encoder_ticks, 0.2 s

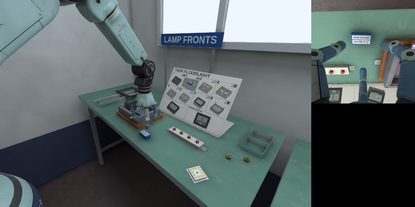R joints -14 39 94 -2 40 -48, 512 129 82, 0 0 -100, 44 90 1, 80, tips 0 -48 146, 41 24 146, -41 24 146. Torso joints 291. Base. Camera 185 -389 450, 54 73 -41, 80 -60 -1
1893,2491,3119,2023,2503,1497,80,0,-48,146,41,24,146,-41,24,146,291,0,0,2048

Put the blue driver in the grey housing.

1893,2492,3118,2024,2502,1497,80,0,-48,146,42,24,146,-41,24,146,291,0,0,2048
